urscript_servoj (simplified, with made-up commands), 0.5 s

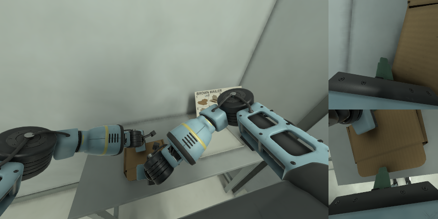R joints 104 16 -117 122 48 -65 123, 364 -4 100, 36 20 -91, -1 -98 -21, 0. L joints 99 6 -124 76 53 -41 5, 581 -3 41, 52 -17 -83, -85 1 -53, 0. Torso joints 491. Base. Head -15 37. Camera 132 -21 628, 77 -20 -61, -25 -97 0
right: servoj([1.8085, 0.2830, -2.0486, 2.1293, 0.8358, -1.1406, 2.1393])
right: rq_move(255)
left: servoj([1.7275, 0.1044, -2.1583, 1.3215, 0.9196, -0.7194, 0.0820])
left: rq_move(255)
set_torso([0.491])
set_base([0.000, 0.000, 0.0000])
set_head([-0.2547, 0.6532])

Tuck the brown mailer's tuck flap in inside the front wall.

right: servoj([1.7094, 0.2792, -2.0907, 1.9741, 0.9133, -0.9850, 1.9939])
left: servoj([1.7076, 0.1125, -2.1590, 1.3555, 0.7231, -0.7531, 0.2186])
set_torso([0.490])
set_base([0.000, 0.000, -0.0001])
set_head([-0.2536, 0.6528])
